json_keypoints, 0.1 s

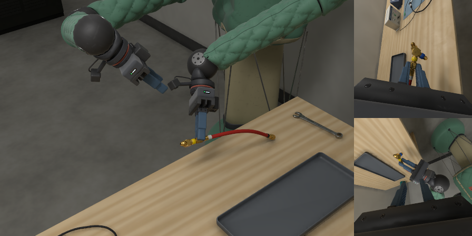R 822 -436 1099, -17 63 -76, -96 -27 0, 34. L 842 -340 937, 80 -11 -59, -60 -20 -77, 15. Camera 1721 -398 1663, -80 0 -60, 4 100 -5
{"right": {"points": [843.3, -511.7, 1189.9, 848.4, -428.9, 1099.1, 796.1, -443.5, 1099.0]}, "left": {"points": [746.1, -326.4, 1007.5, 831.5, -343.4, 923.2, 852.6, -336.2, 950.4]}}

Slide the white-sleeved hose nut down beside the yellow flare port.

{"right": {"points": [843.8, -511.3, 1189.5, 848.9, -428.5, 1098.7, 796.6, -443.1, 1098.6]}, "left": {"points": [781.3, -321.8, 1007.8, 853.0, -343.3, 913.5, 868.0, -338.0, 925.8]}}
